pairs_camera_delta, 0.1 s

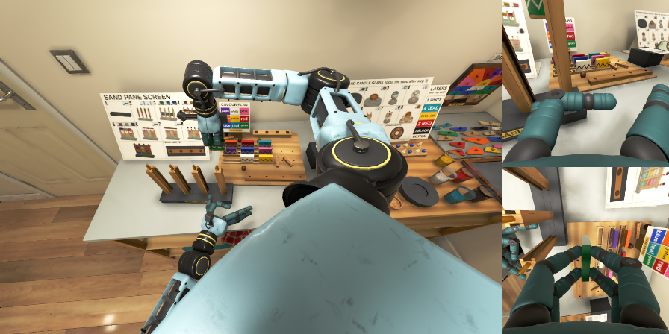R -123 -91 585, 0 50 86, 2 -86 50, 7, tips 19 -10 131, 19 13 130, -19 11 131, -19 -12 131. L -88 122 616, 32 -68 66, 95 27 -18, 54, tips 19 92 115, 19 22 92, -19 -73 128, -19 92 115. Base. Head -49 55. Camera 660, 0 -57 -82

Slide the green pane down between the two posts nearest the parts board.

R: position x=-16 y=+26 z=-64 rotation rx=-0.3 ry=+0.4 rz=-0.3 grip=-7 thumb thumb_x=+0 thumb_y=+11 thumb_z=-4 index index_x=+0 index_y=-16 index_z=-6 middle middle_x=+0 middle_y=-18 middle_z=-8 ring ring_x=+0 ring_y=+16 ring_z=-8 | L: position x=+9 y=-2 z=+3 rotation rx=-1.1 ry=+0.7 rz=+1.1 grip=+1 thumb thumb_x=+0 thumb_y=+0 thumb_z=+0 index index_x=+0 index_y=+0 index_z=-6 middle middle_x=+0 middle_y=+0 middle_z=+0 ring ring_x=+0 ring_y=+0 ring_z=+0 | base forward=+0 left=+0 turn_left=+0.0
